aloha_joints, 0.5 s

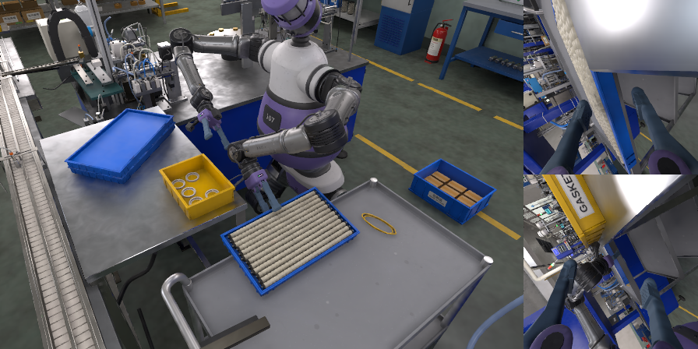R joints 97 36 -115 117 -36 -3 -108, 433 48 982, 19 92 -33, -68 -12 -72, 100. L joints 104 38 -128 112 73 -109 72, 426 370 903, -1 80 -60, 0 -60 -80, 65. Torso joints 203. Camera 886 1002 1699, -43 -64 -64, -83 56 0
[1.819, 0.666, -2.241, 1.948, 1.281, -1.910, 1.254, 0.65, 1.694, 0.620, -2.000, 2.043, -0.621, -0.046, -1.880, 1.00, 0.203]

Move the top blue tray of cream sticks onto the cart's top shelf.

[1.863, 0.766, -2.283, 1.968, 1.210, -1.899, 1.173, 0.65, 1.695, 0.620, -2.000, 2.044, -0.621, -0.047, -1.880, 1.00, 0.203]
